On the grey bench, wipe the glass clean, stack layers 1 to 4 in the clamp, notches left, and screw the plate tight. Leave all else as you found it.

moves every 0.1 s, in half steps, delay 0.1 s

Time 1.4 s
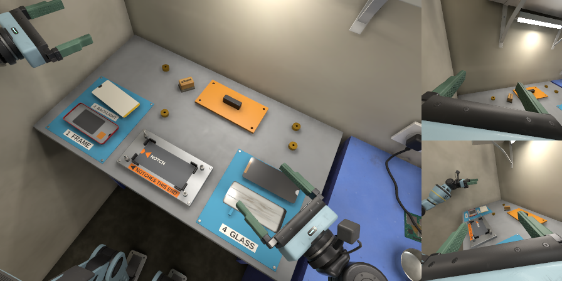C562 R527610287439507579579497561110e521605178 L426589374575508566564516425110e370613268

hold
R493502505 L506508500
R483506511 L516520498497502499500
R462514524498498501500 L532542493494506496500
R442524537499498503500 L550566490493510494500
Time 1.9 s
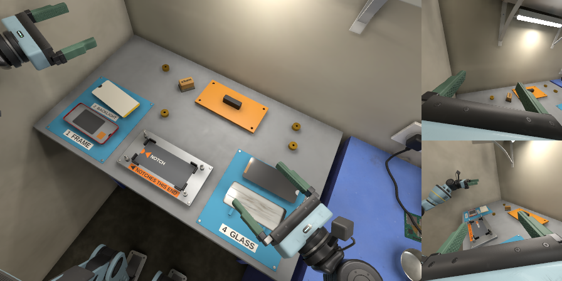C562 R523612290438507578578497562110e520606179 L430594374576508564563513424110e371614267

R426530545499498503500 L564582487491512493500
R415534552497498503500 L570592486488512492500
R421532550 L566586488491510493500
R433528542498498501500 L560576488491510493500
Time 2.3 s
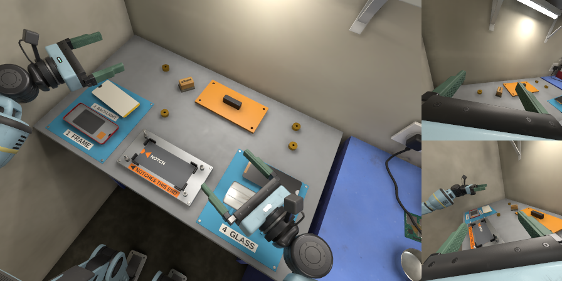C562 R505618301437506577578499563110e513610186 L444613371582508557557504418110e377614266

R454518530498498501500 L544554491494508496500
R472510516 L526534494497504497500
R486504508 L512516497497502499500
hold
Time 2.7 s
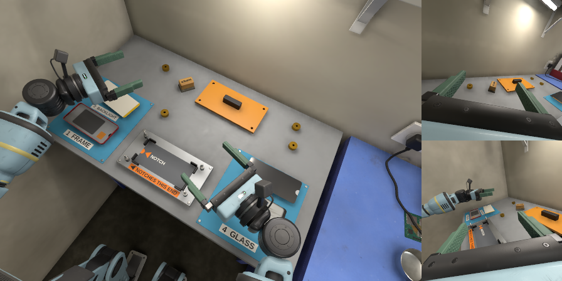C562 R498621305436507577577500564110e510612189 L451621369584508554554500416110e381614267

hold
hold
B499498498
B497494492
B495488484
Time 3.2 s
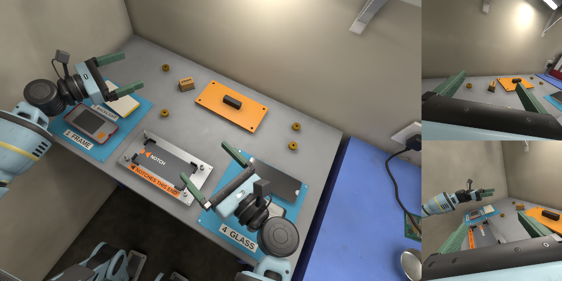C562 R499621304437507577578500563110e510612188 L453621369585508553553500415110e382614267

B492482477
B490476471
B488472465
B486469460
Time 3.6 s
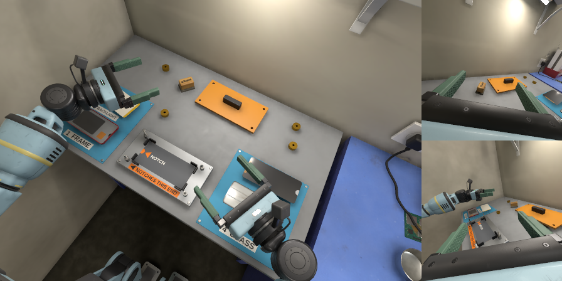C562 R510621293443507582582500558110e513612174 L468621361588508547547500412110e392614264

B484467457
B484465455
B484465454
B484466456
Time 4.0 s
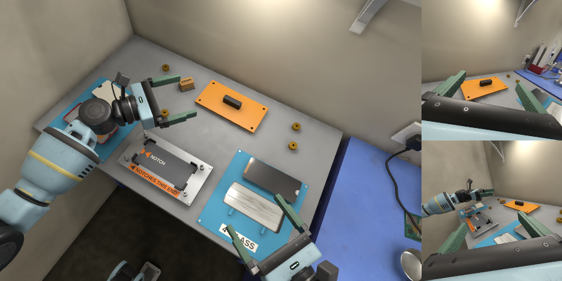C562 R529621271454507588589500546110e516612152 L496621343593508535535500406110e408614257

B485468459
B487471463
B489475467
B491480473
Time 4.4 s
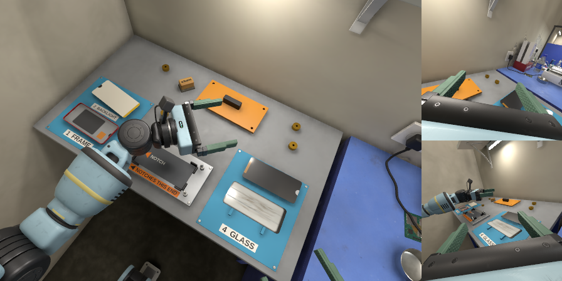C562 R544621246466507594594500534110e516612133 L521621322597508522522500403110e420614249

B493485480
B496491488
hold
hold
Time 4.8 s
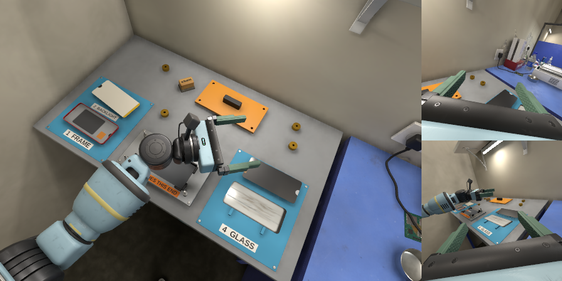C562 R548621237470507595595500530110e515612126 L528621315598508518518500402110e424614246

hold
hold
hold
hold
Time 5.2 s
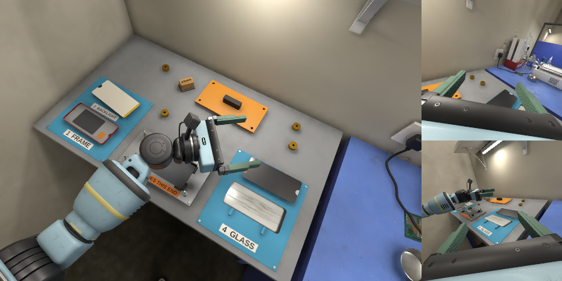C562 R548621238470507595595500531110e515612127 L528621316598508518518500402110e424614247

hold
R500500503499500499486 L499500501501500501464
R501504510494498494500 L496502507514500509500
R502510523486494488500 L494504514531500517500
